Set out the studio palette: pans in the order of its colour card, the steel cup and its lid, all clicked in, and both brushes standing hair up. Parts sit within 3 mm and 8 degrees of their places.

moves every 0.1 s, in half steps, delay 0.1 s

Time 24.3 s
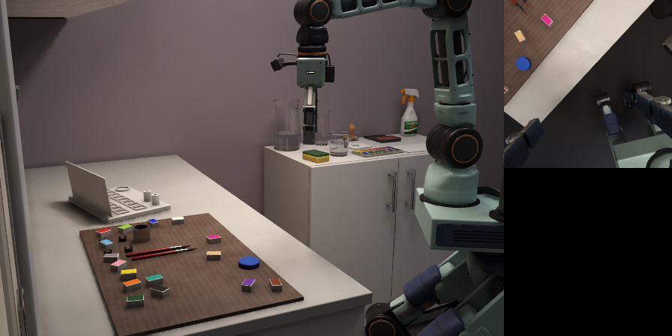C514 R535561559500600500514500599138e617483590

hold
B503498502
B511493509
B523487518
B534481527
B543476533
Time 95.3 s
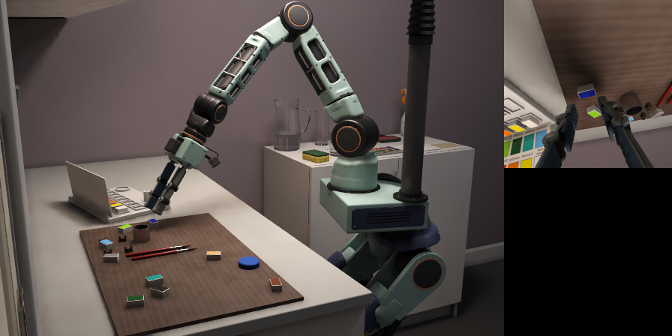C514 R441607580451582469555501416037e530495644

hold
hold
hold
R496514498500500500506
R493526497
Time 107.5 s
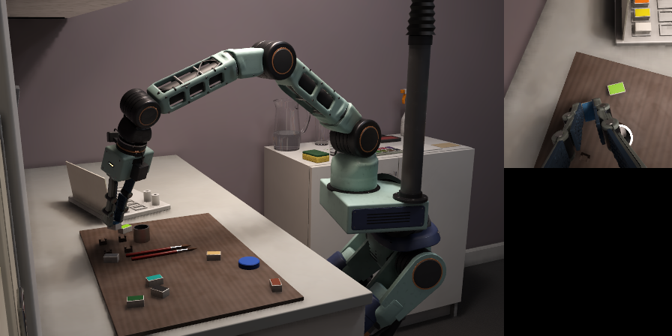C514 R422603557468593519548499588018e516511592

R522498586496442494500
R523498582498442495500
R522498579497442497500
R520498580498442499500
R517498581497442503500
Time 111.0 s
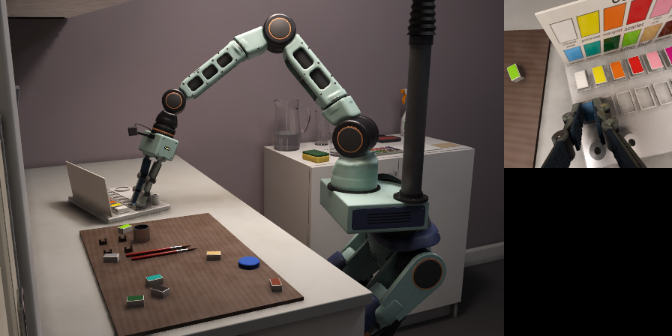C514 R424611609467591474436499577018e519503647

hold
hold
R500496500500500500525
hold
hold
hold
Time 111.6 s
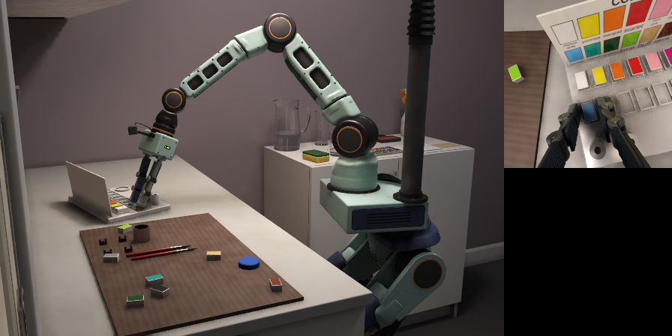C514 R424610609467591474436499577042e520502647

hold
hold
R501490498
R502470494
R505460478497506497500
R512466453493514491500
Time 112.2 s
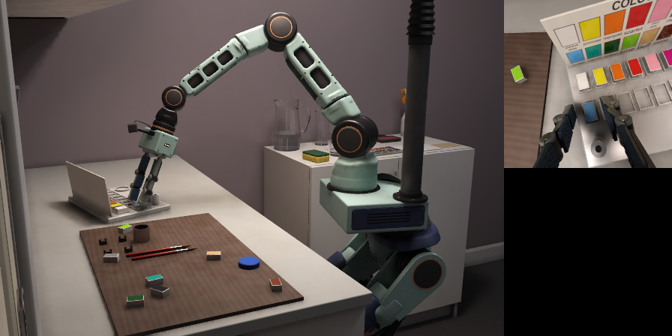C514 R424606608467591474436499577043e522500646

R519478421491524485500
R526488396488534477500
R533496379486544472500e485500439
R530500380485548469500e481506439
R531500383486552468500e478512436
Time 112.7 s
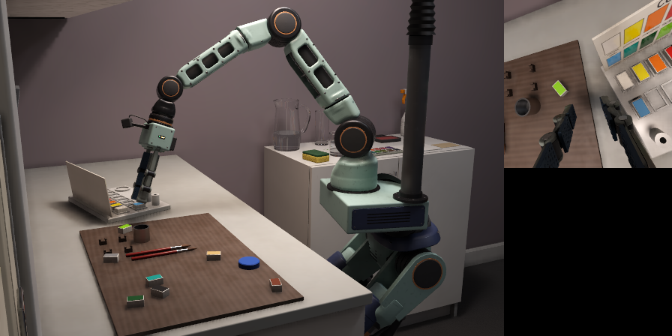C514 R430602586475593473459515590043e521499634

R530502380486554466500
R530502386488554467500
R528502390491554466500
R528502390493554466500
R528502386495554467500
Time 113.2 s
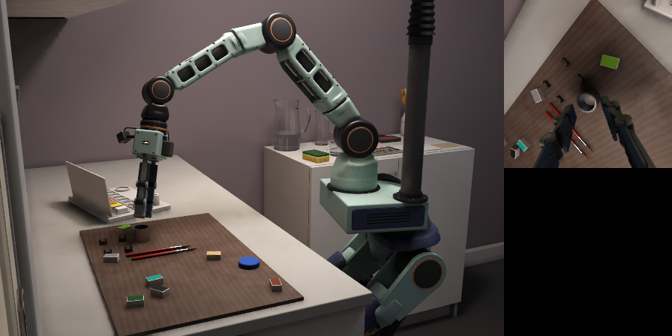C514 R439602551492596472521529593043e514505612

R528502386497554466500
R529502382498554464500
R529504382499552467500
R531502378503550468500
R529506382503546473500
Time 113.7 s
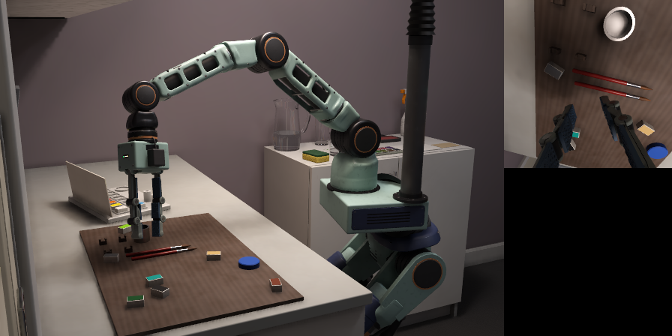C514 R447602519509595471570515570043e508520590

R526510394503538477500
R518512423502526486500
R512518446500514491500
R506516470500506496500
R501508487
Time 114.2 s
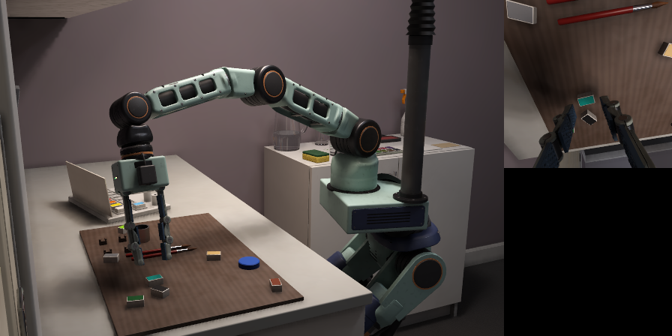C514 R453605498516594471587500550043e507534577

hold
R500498500497500501500
hold
hold
hold
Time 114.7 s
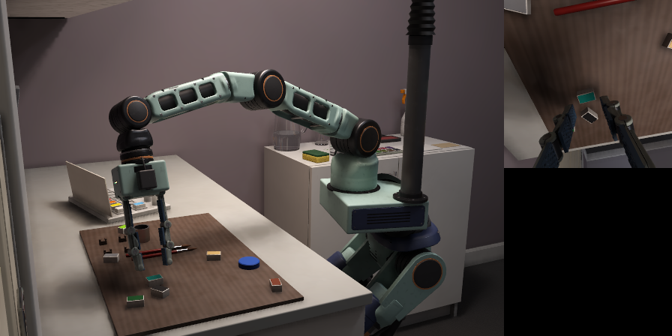C514 R454606496516594470587500549043e507535576

R501514498
R501526498
R502530496
R501522498
R503512499
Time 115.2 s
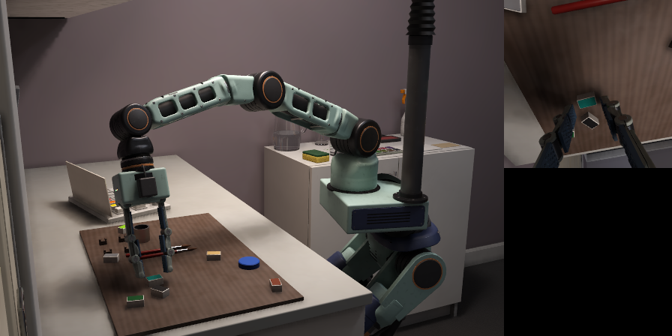C514 R454611496516594470587500549043e506536576

hold
hold
hold
R498500499500500500476
hold
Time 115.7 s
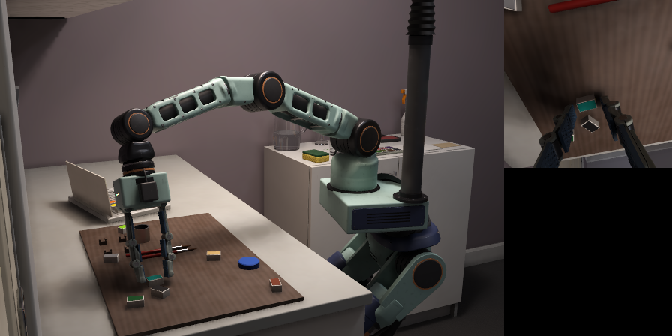C514 R454612496516594470587500549043e506536576

R500500500
hold
hold
hold
R500496500
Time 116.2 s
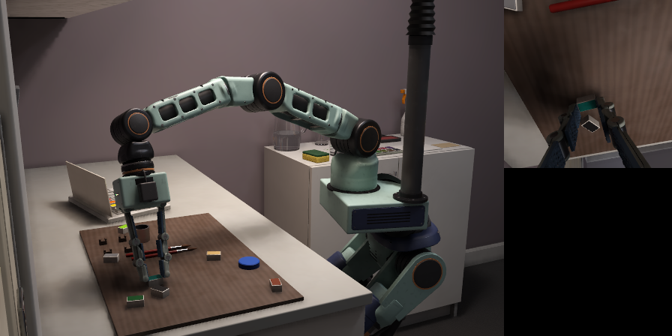C514 R454612496516594470587500549029e506536576

R500476500500498500500
R498456504501494503500
R496450520501484507500
R490456539502472512500
R482470562502460516500
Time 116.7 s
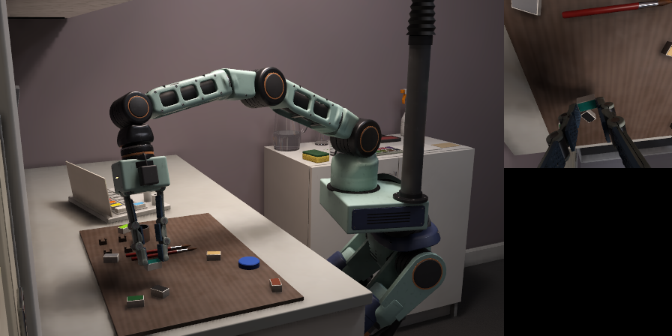C514 R453603498515595472582503556029e507534576

R477480577503450519500
R477488584502446520500
R476494581504442521500
R477496577505440519500e497472542
R478498576507442518500e496476540
